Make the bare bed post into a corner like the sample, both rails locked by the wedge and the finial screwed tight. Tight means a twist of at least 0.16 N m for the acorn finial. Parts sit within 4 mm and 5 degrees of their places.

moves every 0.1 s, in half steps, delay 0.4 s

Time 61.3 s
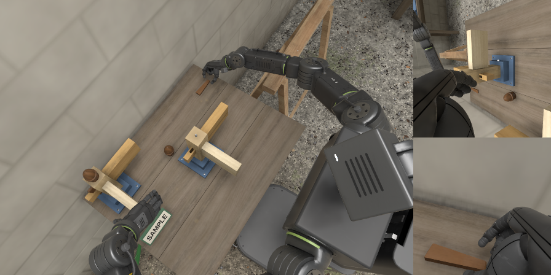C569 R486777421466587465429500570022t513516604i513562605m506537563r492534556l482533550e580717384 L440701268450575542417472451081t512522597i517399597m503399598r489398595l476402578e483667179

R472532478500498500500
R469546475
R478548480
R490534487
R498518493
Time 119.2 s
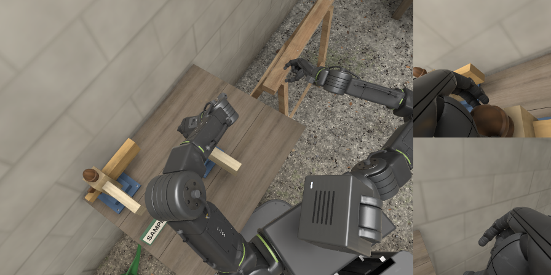C569 R561730393436577510499487599023t512515604i513564605m506537562r492533555l482533550e659711337 L478720334500600500600500499041t512488604i520433605m505435605r492466555l482467547e480642268

Li500501500m500502500
L499500497500502500500i500505500m500505500
L499500497501506498500m500505500
L499500497501510498500i500505500m500505500
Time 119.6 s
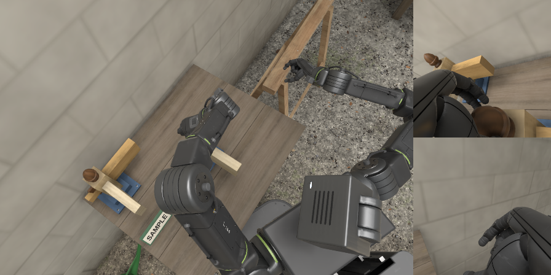C569 R561729393436577510499486599023t512515604i513564605m506537562r492533555l482533550e659711337 L477720333500600500600500505041t513488604i520433605m505435605r492466555l482467549e481642269

L499498497500512500500i500504500m500505500
L499498497500512500500i500504500m500505500
L500498496500514500500i500504500m500501500
L500500496500542500500i500502500
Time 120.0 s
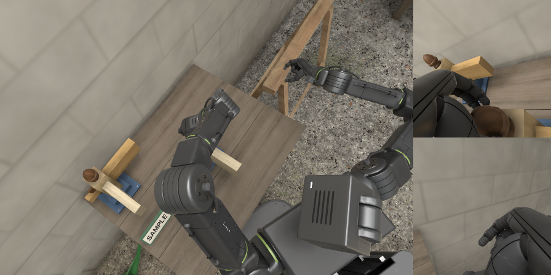C569 R561729393436577510499486599023t512515604i513564605m506537562r492533555l482533550e659711337 L477720334500600500600500502036t513488604i520438605m505440605r492466555l483467550e481642269

L500500496500580500500t500491499i499503499m500504498e454498447
L501500496501612498500t501483498i499507499m500509497r500500498l500500498e406526427
L501500496501628498500t501476495i498510497m499512496e368562414
L500500496503632499500i498511497r500500498l500500498e357592411
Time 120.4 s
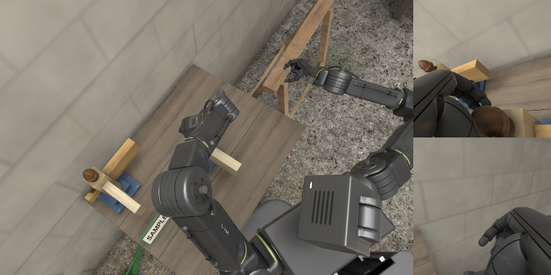C569 R561729393436577510499487599023t512515604i513564605m506537562r492533555l482533550e659711337 L477720334500600499599500486034t513488604i521441605m505442606r492466555l483467550e479641267

L498502495503632499500t500479495m500514495r500500498l500500498e368612416
L498502495503632499500m500513495r500500498
L496502494501632498500r500500498l500500498
L497502492501632498500t499479495r500500498
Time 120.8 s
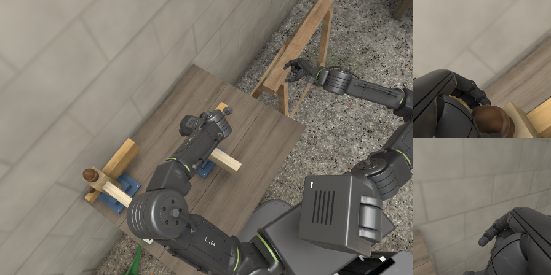C569 R561729393436577510499486599023t512515604i513564605m506537562r492533555l482533550e659711337 L478719334500600499565500424031t514485604i520441605m504442606r492466553l482467548e461648254

L496502494501632498500
L494502493501632498500t498480495i499512497r500500498l500499498
L494502493501632498500
L493502495501632496500e490564554
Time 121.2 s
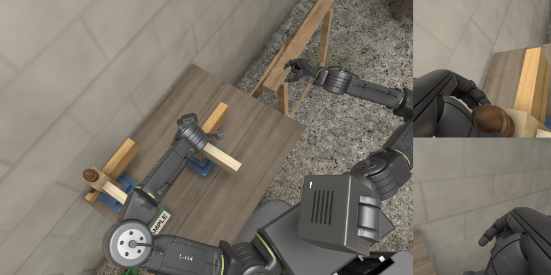C569 R561729393436577510499487599023t512515604i513564605m506537562r492533555l482533550e659711337 L478719334499600499503499400031t514484604i520440605m505441606r492466551l482467546e446664243

L493502495500630496500t497482495i499514496m500515494r499499498l500499499e504544572
L493502495500600496500e510524562
hold
L493502495501522498500
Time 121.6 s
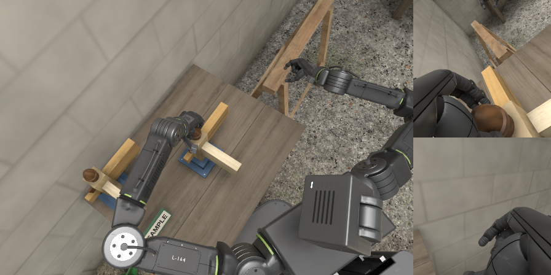C569 R561729393436577510499487599023t512515604i513564605m506537562r492533555l482533550e659711337 L478719334498600500433499425031t514483604i520439605m505440606r492466549l482466544e441677246

hold
hold
hold
L497500497500500500500
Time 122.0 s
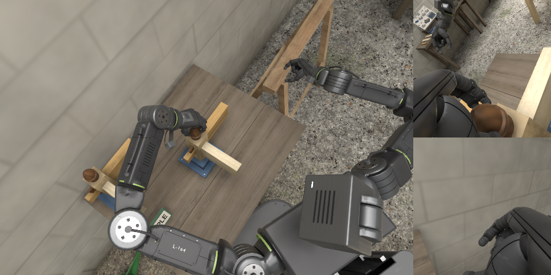C569 R561730393436577510499487599023t512515604i513564605m506537562r492533555l482533550e659711338 L478719334500600501408501461031t512483604i521440605m505440606r491465547l482465543e443680254

hold
Lt501482496i497513497r500499499
hold
Lt501487497i498509498m500511496r500499500
L494500498497494501500t500496499i500503499m500503499r500501500
L493502497497482501500t500501500i501500500m500499500
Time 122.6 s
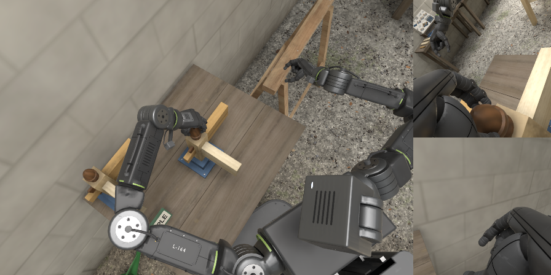C569 R561729393436577510499486599023t512515604i513564605m506537562r492533555l482533550e659711338 L478719334501600501408501461031t511483604i521440605m505440606r491465547l482465543e442680254

L493502497497444501500i501499500m500499500
L494502498497406501500t500502500i500499500m500499500e495466442
L497500497500378500500t500503500i499499500m500499500
L500498496500366500500t500504500i499499500m500497500
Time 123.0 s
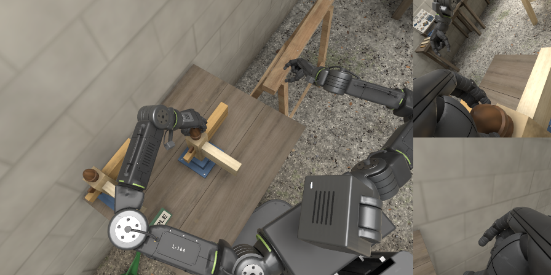C569 R561729393436577510499486599023t512515604i513564605m506537562r492533555l482533550e659711338 L478720334500600501409500459033t512484604i521438605m505439606r491465547l482465543e442680253

L500498496503364499500t500502500e529414464
L501498496503364499500t500501500m500498499e536420491
L503498499503364499500m500500499
L503496499502364501500m500499500r500500501l500500501
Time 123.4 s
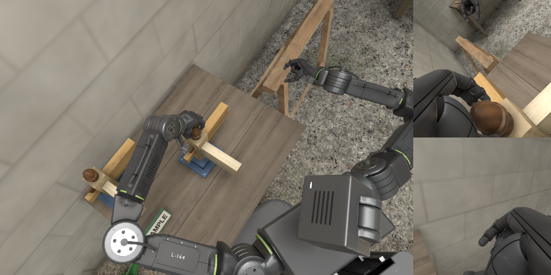C569 R561729393436577510499486599023t512515604i513564605m506537562r492533555l482533550e659711337 L477720333499600499457498410040t511487604i522434606m505435606r491465547l482465543e442673244

L499496502503362503500
L500496500503362503500r500500502e578430585
L500498500501362503500i499500500l500500501e598428595
L501498498501364503500t501500501m500501500r500501505l501502503e625422597
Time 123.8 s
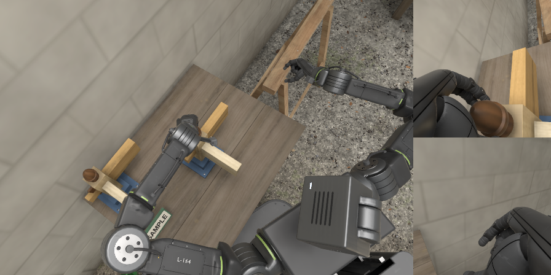C569 R561729393437577510499486599023t512515604i513564605m506537562r492533555l482533550e659711337 L477720333501600499533498406041t511488604i521434605m505434606r491465548l482465543e449660245

L499496497499364504500l500501503e641430596
L499496497500372504500e624456588
L499496497500410504500r500500502l500500501
L501498498501452503500t501498500l500500501
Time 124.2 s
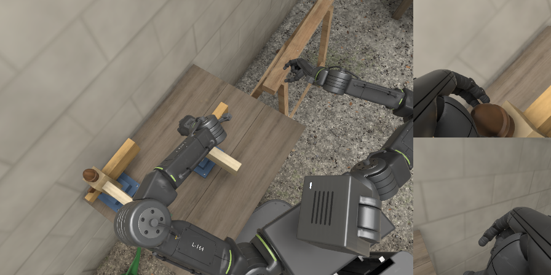C569 R561729393437577510499486599023t512515604i513564605m506537562r492533555l482533550e659711338 L477720334502600500590498457042t512488604i521434605m505434606r492466551l482466546e463648258

hold
hold
Ll501501501
L499498497t500499499i499501500m500502499r500500501l501501502
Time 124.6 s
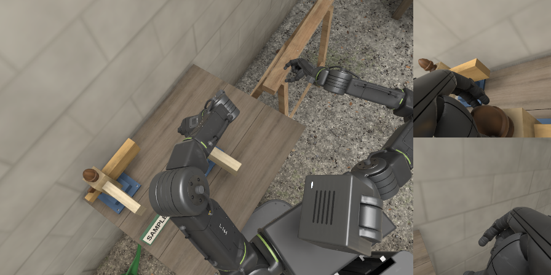C569 R561730393436577510499487599023t512515604i513564605m506537562r492533555l482533550e659711338 L478720334500600500600500503041t512488605i520434605m505434606r492466554l481466547e479643269

L499498497500502500500i499506500m500506500
L497498497500506500500m500506500r500500501
L499498497500510500500i500506500m500505500
L500500496500512500500i500506500m500506500
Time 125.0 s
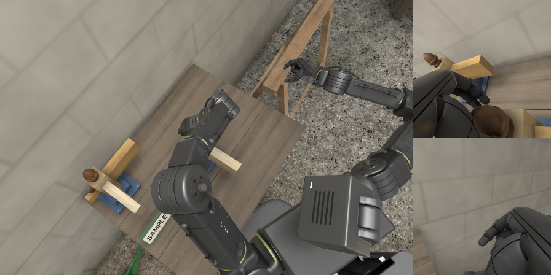C569 R561729393436577510499486599023t512515604i513564605m506537562r492533555l482533550e659711337 L478720334500600500600500505041t513488605i520434605m505434606r492466554l482467549e479643270

L500500496500512500500t500499501i500506500m500501500
L500500496500512500500t500494500i500503499m500503499
L501500498500536500500t501484498i499506498m500506497r500500498l500500499
L501500498500574500500t501476495i499510497m500510496l500500498e460498454
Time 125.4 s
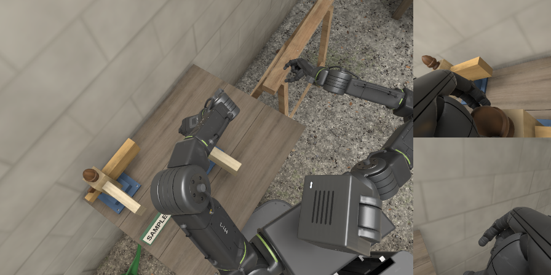C569 R561729393436577510499486599023t512515604i513564605m506537562r492533555l482533550e659711337 L477720334500600500600500500035t513489604i520441606m505440606r492466555l482467550e479643269

L499500497501608498500t501476495i499511497m500510496r500500497l501500498e425514429
L500500496501624498500t502476495i499513497m500512496l501500498e385550416
L500500496501630498500r500500498l501500498e362590413
L500500496503632499500r500500498l500500498
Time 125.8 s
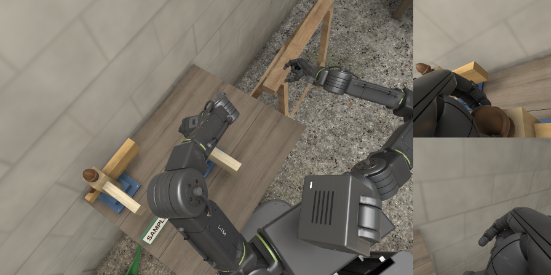C569 R561729393436577510499486599023t512515604i513564605m506537562r492533555l482533550e659711337 L477720334500600499596500473032t513486604i520442605m505441605r492466554l482467548e476642265

L498502495503632499500i498514496m499513495r500500498l500500498
L498502495502632501500
L498502495500630500500r500500498l500499498
L496502494501630498500
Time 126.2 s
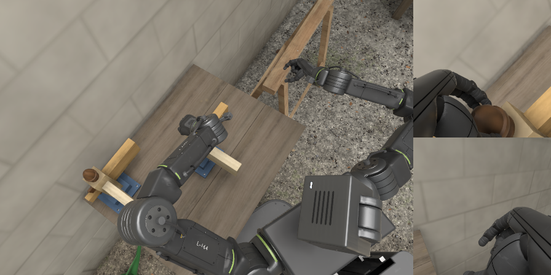C569 R561729393436577510499487599023t512515604i513564605m506537562r492533555l482533550e659711337 L477720334500600499552499414032t514486605i521441606m506441605r492467551l482467546e456653251

L496502494501632498500
L496502494501632496500r500499499l500499499
L496502494501632496500e485572550
L494502493500632496500t499479494i497516495r500499499e501550569
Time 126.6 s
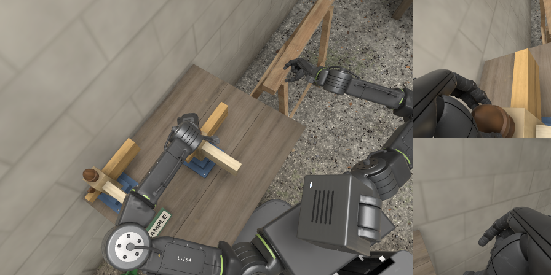C569 R561730393436577510499487599023t512515604i513564605m506537562r492533555l482533550e659711337 L478720334499600499479499402032t514485605i521441606m505441605r492467549l482466544e445666243

L496502494500608496500e509528564
L496502494501566496500
L496502494501528498500
Lt498481495m501515495r500499499
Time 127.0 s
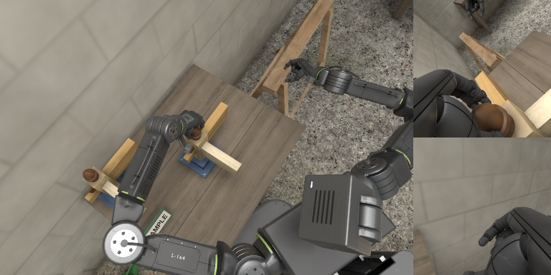C569 R561729393436577510499487599023t512515604i513564605m506537562r492533555l482533550e659711337 L478720334499600500423499436031t515484605i521439606m504440606r492466548l482465543e442678249

hold
hold
L497500497500500500500
hold
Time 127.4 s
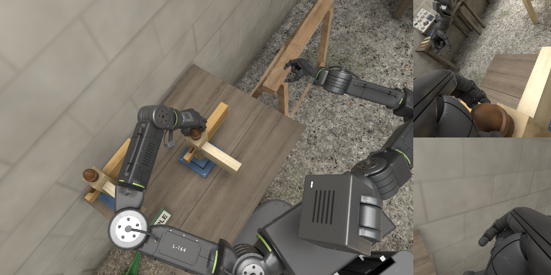C569 R561729393436577510499486599023t512515604i513564605m506537562r492533555l482533550e659711337 L478720334500600501408501461031t513484604i520439606m505440606r492465547l482465543e443680254

hold
L497500497
Lt501484496i498513497m500512496r499499500
L495500496498496499500t500494499i499505499m500505499r500499500
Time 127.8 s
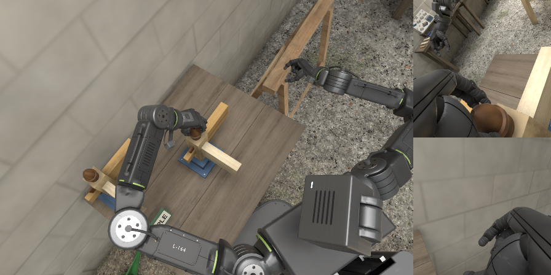C569 R561729393436577510499486599023t512515604i513564605m506537562r492533555l482533550e659711338 L478720334500600502408501462032t512484604i520440606m505440606r492465547l482465543e443680254

L493500495496488500500t500501500i500499500m500499500r500501500
L493502495496452500500i500499500m500499500r500501500
L493502495497412501500t500502500i500499500m500499500e495470447
L495500496500380500500t500503500i499499500m500499500e501448432
L498498495501368498500t500504500i499498500m500497500
L500498496501364498500t500502500m500497499
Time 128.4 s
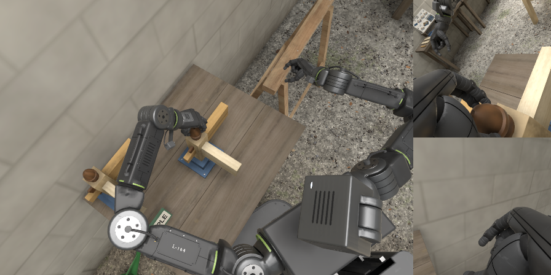C569 R561729393436577510499487599023t512515604i513564605m506537562r492533555l482533550e659711337 L478720334500600500411500454035t512485604i521437606m506437606r492465547l482465543e442679252

L501498496501364498500i499500499m500498499e535420488
L503498499503364499500
L503496499502364501500m500501500e540444541
L500496500504362501500m500500501r500500501l500500501
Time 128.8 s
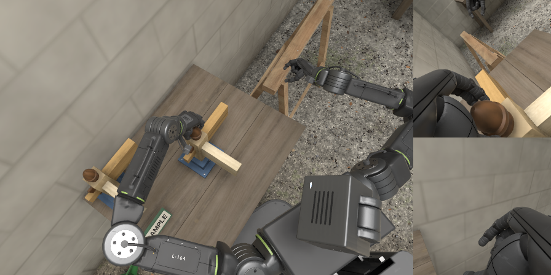C569 R561729392436577510499486599023t512515604i513564605m506537562r492533555l482533550e659711337 L477720334499600499454499411042t512488604i521433606m506435606r492465547l482465543e444669242

L500496500503362503500t500499500m499500500r500502502l500501503e564444583
L500498500501362503500r500501505e593428592
L501498498499362502500m500500499l501501504e630412596
L501496498499362504500r500500503e648416595
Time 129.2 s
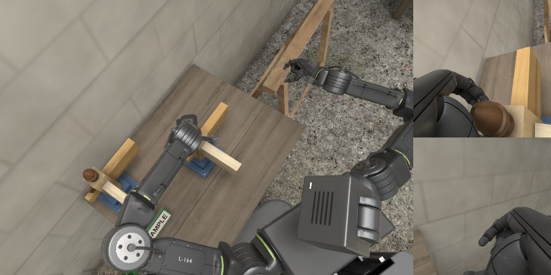C569 R561729393436577510499486599023t512515604i513564605m506537562r492533555l482533550e659711337 L477720333501600498529498404042t512489604i520434605m506434605r492465547l482465543e450659247

L499496497500366504500r500500502l500501503e645440591
L499496497500402504500r500500502
L499496497501444503500
Lr500500502
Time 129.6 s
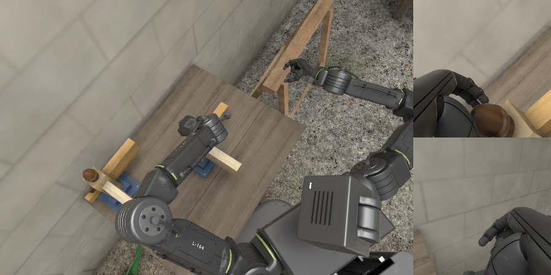C569 R561729393437577510499486599023t512515604i513564605m506537562r492533555l482533550e659711338 L477720333502600499588498453042t512488604i520434605m505434605r492466552l482467547e468646261

hold
Ll501500501
hold
L501500498499502502500i500505500m500505500
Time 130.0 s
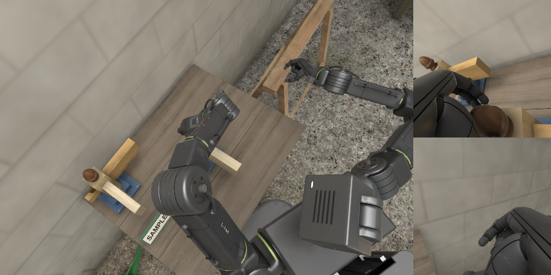C569 R561730393436577510499487599023t512515604i513564605m506537562r492533555l482533550e659711338 L478720334501600500600500504042t512488604i520434605m505434605r492466554l482467549e480642269

L499500497500506500500
L499500497500508500500i500505500
L499498497500510500500i500504500m500504500
L499498497500512500500i500504500m500504500
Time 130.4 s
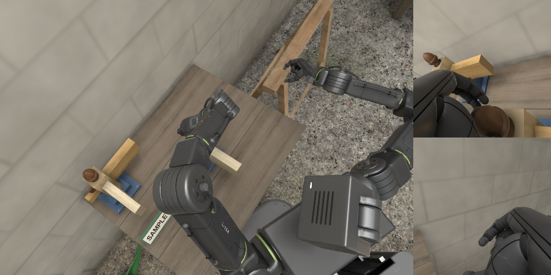C569 R561729393436577510499486599023t512515604i513564605m506537562r492533555l482533550e659711337 L477720334500600500600500505041t512488604i520434605m505434605r492466556l482467550e480642270

L499498497500512500500i500504500m500505500
L500500496502530501500t500499500i500499500m500501500
L500500496502566501500t501490499i500503499m500503499r500500499l500500499e467494457
L501500496501602498500t501481497i499507498m500507497r500500497l500500498e428512433
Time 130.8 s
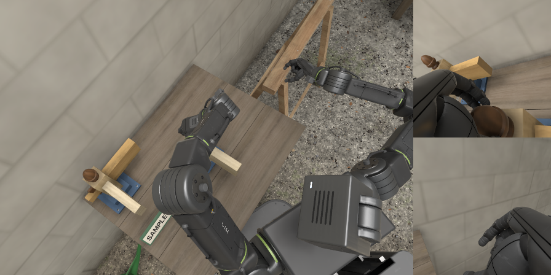C569 R561729393436577510499486599023t512515604i513564605m506537562r492533555l482533550e659711337 L477720334500600499600500500036t512488604i520440605m505439605r492466556l482467550e480642269

L501500496501622498500t501476495i499510497m500510496e384548418
L500500496501630498500t500478495i499510498l501500498e358586414
L498500495501632498500t500478495i498512497m499513496r500500498l501500498
L498500495502632501500t500479495r500500498
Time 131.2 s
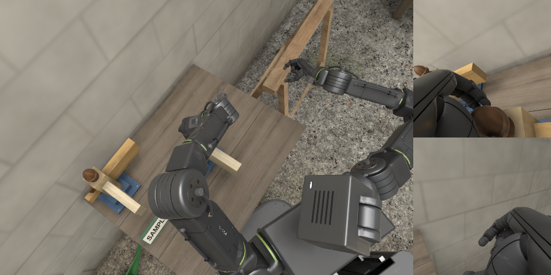C569 R561729393436577510499487599023t512515604i513564605m506537562r492533555l482533550e659711337 L477720334499600500597500477033t513487604i520441605m505441605r492466555l482467550e474642263

L498500495502632501500r500500498l500500498
L496500494503632499500
L496502494501632498500t498479495i499513497r500500498l500500498
L494502493501632496500
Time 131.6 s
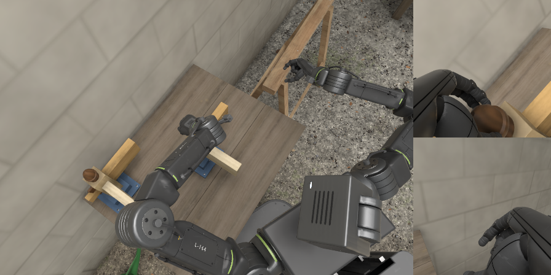C569 R561729393436577510499487599023t512515604i513564605m506537562r492533555l482533550e659711337 L478720334500600499555499417031t514485604i520441605m505441605r492467552l483467547e454655249

L494502493501632496500
L493502495501632496500t497480495r500499498l500499499e482574547
L493502495501632496500e497558568
L493502495501614496500e508534572
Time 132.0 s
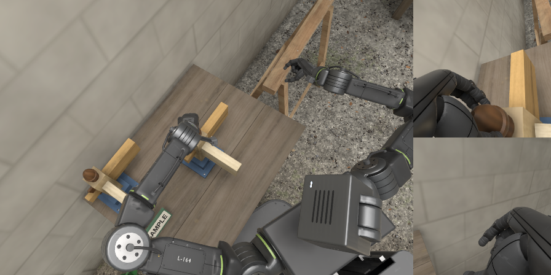C569 R561729393436577510499487599023t512515604i513564605m506537562r492533555l482533550e659711337 L478720334499600499473499404031t514484605i520440605m504440605r492467550l482467545e444669243

L493502495501574496500e509518553
hold
Lt497481495i498515496r499499499l500499499
hold
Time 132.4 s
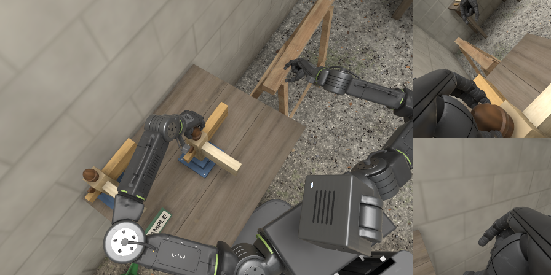C569 R561730393436577510499486599023t512515604i513564605m506537562r492533555l482533550e659711338 L478720334499600500415500448031t514483604i520439605m504439606r492466548l482466544e442679251

hold
L497500497500500500500
hold
hold
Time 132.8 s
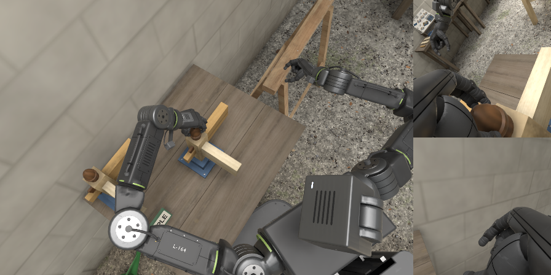C569 R561729393436577510499486599023t512515604i513564605m506537562r492533555l482533550e659711338 L478720334500600501408501461031t513483604i520439605m504439606r492465547l482466543e443680254

hold
L494500498498496499500t498483496i499513497m500513496r500499500
L493502497497486501500t499492499i499506499m500506499
L493502497497448501500t501500500i500499500m500499500r500501500
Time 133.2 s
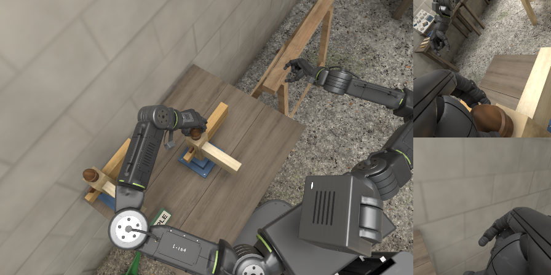C569 R561729393436577510499486599023t512515604i513564605m506537562r492533555l482533550e659711338 L478720334501600501408501461031t512483604i520440605m504439606r491465547l482465543e443680254

L493502497499408502500t500501500r500501500e496466445
L493502497500380500500t500502500i499499500m500499500e503444432
L497500497500368500500t500503500i499499500m500499500
L500498496501366498500t500504500i499499500m500498500e527420463
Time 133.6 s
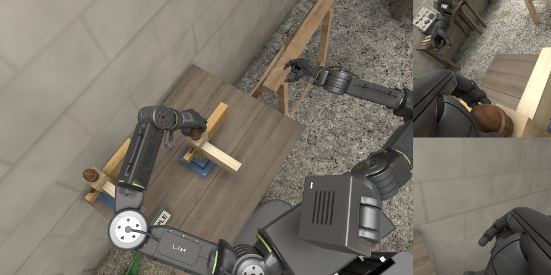C569 R561729393436577510499486599023t512515604i513564605m506537562r492533555l482533550e659711337 L478720334500600500412500453033t512484605i521439606m505438606r491465547l482465543e442679252

L501498496501364498500i499499500m500497500e530434490
L501496496503364499500i499500499m500498499e532444517
L500496500504364501500
L499496502503362503500
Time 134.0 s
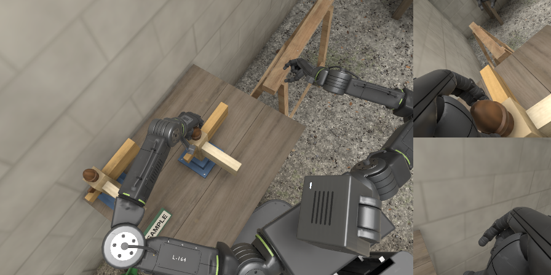C569 R561729393436577510499486599023t512515604i513564605m506537562r492533555l482533550e659711337 L477720334499600499464499407039t512486605i520434606m505435606r491465547l482465543e444668243

L500498500501362503500e577430584
L501498498501362503500m500501500r500500502l500500502e594428593
L501498498500364504500r500501505l500501502e626416595
L501496498500364504500t500499500r500501504l500502505e641424596
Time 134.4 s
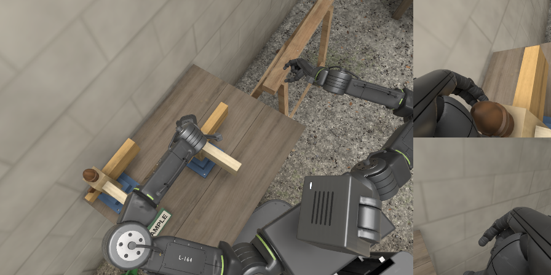C569 R561729393437577510499486599023t512515604i513564605m506537562r492533555l482533550e659711337 L477720333501600499540499408042t512488605i519434605m505433605r491465547l482465543e450659247

L499496497500370504500e626452588
L501494498501406503500r500500502
L499496497499448502500
Ll501500501
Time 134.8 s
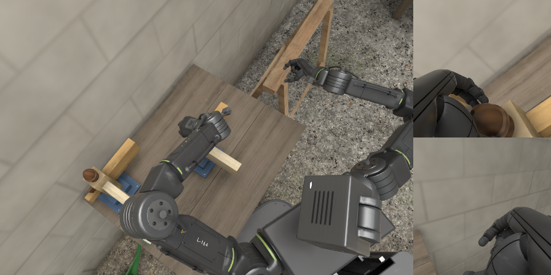C569 R561729393437577510499486599023t512515604i513564605m506537562r492533555l482533550e659711337 L477721333501600500593499464042t512489605i519434605m505434605r492466551l482467545e468646262

L498500495r500500501
Lr500500501
hold
L501500498500502500500t501500500i500504501m501505500r500500502l500500501
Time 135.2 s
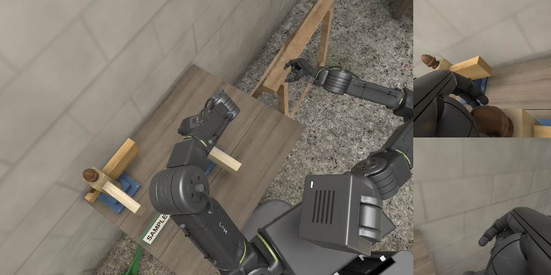C569 R561730393437577510499487599023t512515604i513564605m506537562r492533555l482533550e659711338 L477720334500600500600500504041t512488605i519434605m505434605r492466553l482467548e478643269

L499500497500506500500
L499500497500510500500i500505500m500505500l500500501
L499498497500512500500i500506500m500505500
L499498497500512500500i500506500m500505500
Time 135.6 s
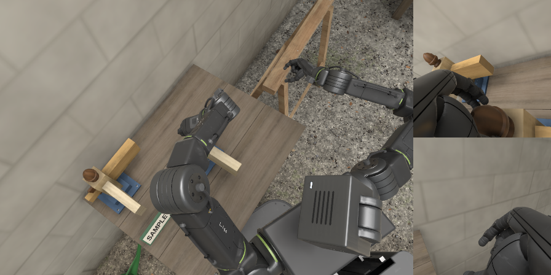C569 R561729393436577510499486599023t512515604i513564605m506537562r492533555l482533550e659711337 L477720334500600500600500504041t512488605i519435605m505435605r492467554l482467549e478643270

L499498497500512500500t499499500i500505500m500500499
L499500497500532500500t500496499i500502499m500502499
L499500497503570499500t500486498i500506498m500506498r500499498l500500499e462496455
L500500496501604498500t501482497i499507498m500509498r500500497l501500498
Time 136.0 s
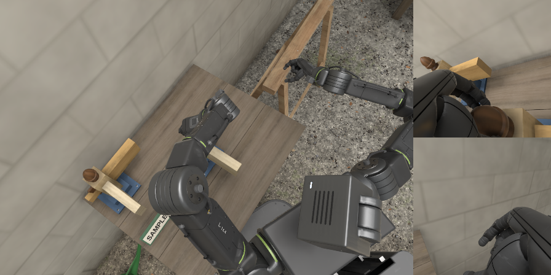C569 R561729393436577510499486599023t512515604i513564605m506537562r492533555l482533550e659711337 L477720334500600499600500498035t513489605i520441606m505440606r492467555l482467550e477643269

L502500494501624498500e396542416
L502500494500630500500t500482497i499508498m500509497r500500498l501500498e368584414
L500500496503632499500t499481496i499510497m500511496r500500498l501500498e367608413
L498502495503632499500t499480495i499512496m500513495r500500498
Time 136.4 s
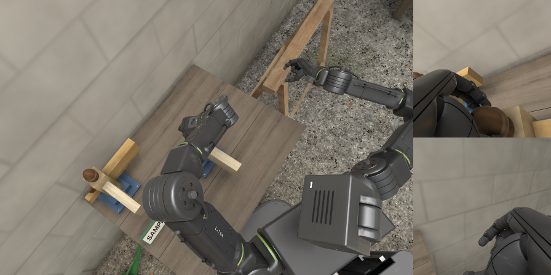C569 R561729393436577510499487599023t512515604i513564605m506537562r492533555l482533550e659711337 L477720334500600500594500466032t514487604i520443605m505441605r492466554l482467549e472643262

L498502495501632498500r500500498l500500498
L498502493500632500500i498511497r500500498l500500498
L496502494501632498500r500500498
L494502493501632498500
